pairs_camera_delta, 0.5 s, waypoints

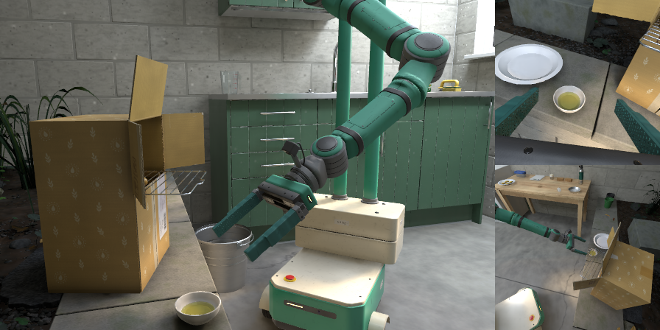R -25 146 742, -74 60 -31, -49 -15 86, 128. Camera 907, -1 -98 -18

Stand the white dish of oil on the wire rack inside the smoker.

position x=-9 y=+61 z=-9 rotation rx=+0.0 ry=-0.9 rz=-0.7
